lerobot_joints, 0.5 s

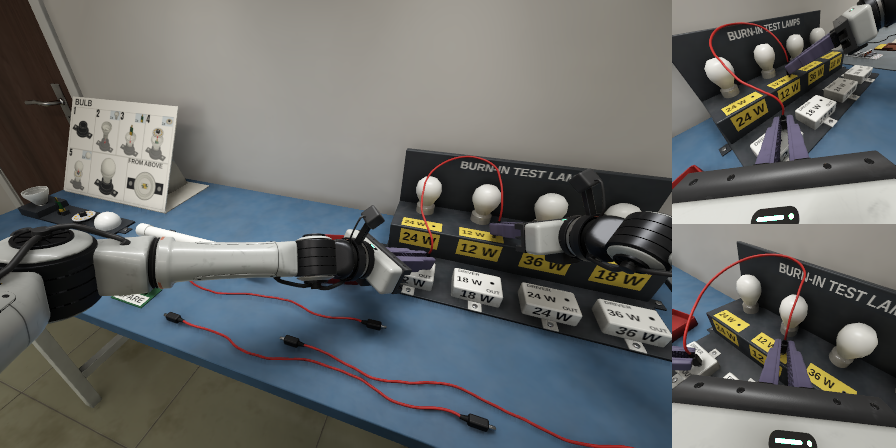R joints 97 43 -111 82 -122 19 44, 736 -194 104, 80 34 -49, 40 -92 0, 12. L joints 78 29 -96 88 -146 18 50, 647 -45 65, 63 -67 -40, -73 -68 0, 12. Torso joints 264. Base. Camera 155 20 453, 82 19 -55, 22 -97 0
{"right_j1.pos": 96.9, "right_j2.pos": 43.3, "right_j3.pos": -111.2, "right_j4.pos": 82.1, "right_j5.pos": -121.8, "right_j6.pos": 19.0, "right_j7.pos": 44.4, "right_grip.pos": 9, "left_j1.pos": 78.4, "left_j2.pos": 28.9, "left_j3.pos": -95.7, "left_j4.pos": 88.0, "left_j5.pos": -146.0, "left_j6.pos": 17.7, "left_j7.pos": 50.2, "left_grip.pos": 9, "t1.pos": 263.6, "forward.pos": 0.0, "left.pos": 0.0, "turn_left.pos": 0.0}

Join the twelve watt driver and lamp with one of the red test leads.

{"right_j1.pos": 93.8, "right_j2.pos": 42.4, "right_j3.pos": -110.8, "right_j4.pos": 80.2, "right_j5.pos": -123.3, "right_j6.pos": 17.8, "right_j7.pos": 44.9, "right_grip.pos": 0, "left_j1.pos": 78.1, "left_j2.pos": 27.7, "left_j3.pos": -97.0, "left_j4.pos": 85.9, "left_j5.pos": -144.9, "left_j6.pos": 16.9, "left_j7.pos": 49.7, "left_grip.pos": 0, "t1.pos": 262.7, "forward.pos": 0.1, "left.pos": 0.0, "turn_left.pos": 0.0}
